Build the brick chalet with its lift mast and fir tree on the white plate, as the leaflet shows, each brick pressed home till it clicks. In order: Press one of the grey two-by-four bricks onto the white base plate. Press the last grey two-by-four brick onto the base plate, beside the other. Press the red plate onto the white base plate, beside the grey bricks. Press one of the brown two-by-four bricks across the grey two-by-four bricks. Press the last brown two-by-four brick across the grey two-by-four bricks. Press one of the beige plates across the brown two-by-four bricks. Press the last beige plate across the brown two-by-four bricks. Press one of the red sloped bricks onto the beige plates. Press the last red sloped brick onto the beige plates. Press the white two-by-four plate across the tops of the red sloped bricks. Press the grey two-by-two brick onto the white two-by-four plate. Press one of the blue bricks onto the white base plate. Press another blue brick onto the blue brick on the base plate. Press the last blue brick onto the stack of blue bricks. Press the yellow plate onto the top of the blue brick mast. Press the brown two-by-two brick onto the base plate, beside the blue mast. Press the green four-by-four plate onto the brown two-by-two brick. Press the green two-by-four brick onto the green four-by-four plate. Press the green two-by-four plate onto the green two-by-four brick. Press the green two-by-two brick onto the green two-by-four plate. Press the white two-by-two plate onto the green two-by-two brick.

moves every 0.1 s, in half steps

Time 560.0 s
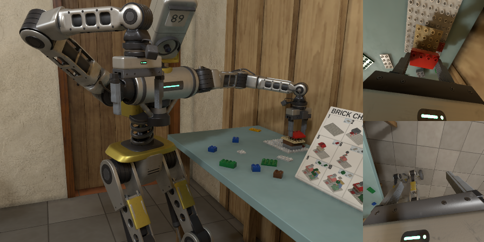C513 R475540450500600500426500433110e408492477 L637605629500600499593500538063e571543657

hold
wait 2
L499508498502500499500
L499514498
L499512498
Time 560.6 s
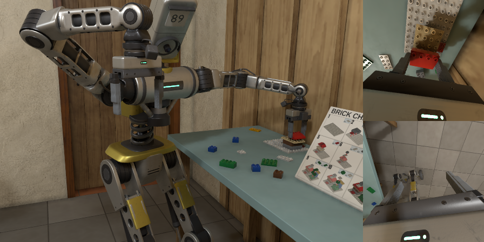C513 R475540450500600500426500433110e408492477 L637607628500600500593500538063e571543657

L500510500
L500508500
L500506500
L500506500
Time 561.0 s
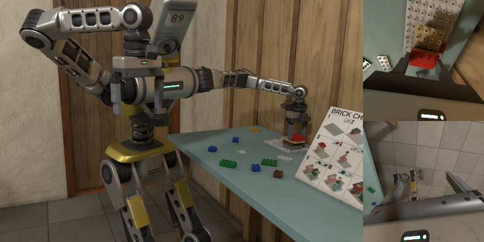C513 R475540450500600500426500433110e408492477 L637609628500600500593500538063e571542657

L500506500
L500508500
hold
hold
L500502500
